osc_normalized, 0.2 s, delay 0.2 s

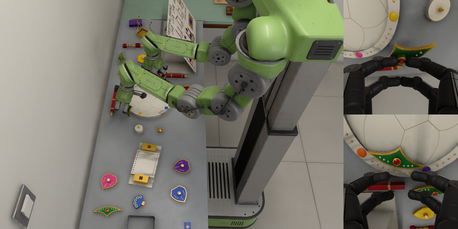R 410 -302 43, 0 -9 -100, 100 -2 0, 31, tips 18 -24 131, 18 24 131, -18 20 130, -18 -20 130. L 541 -79 78, 23 -3 -97, 15 99 1, 10, tips 18 14 130, 18 -12 130, -18 -6 128, -18 6 128. Base. Camera 286 797 1269, 2 -58 -82, -100 -3 0

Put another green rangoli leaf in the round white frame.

[0.124, -0.220, 0.036, -0.095, -0.024, 0.298, 0.60, 0.000, 0.000, 0.000, 0.000, 0.000, 0.000, 0.000, 0.000, 0.000, 0.000, 0.000, 0.000, -0.037, -0.127, -0.056, 0.003, 0.014, 0.175, 1.00, 0.000, 0.000, 0.000, 0.000, 0.000, 0.000, 0.000, 0.000, 0.000, 0.000, 0.000, 0.000, 0.000, 0.000, 0.000]
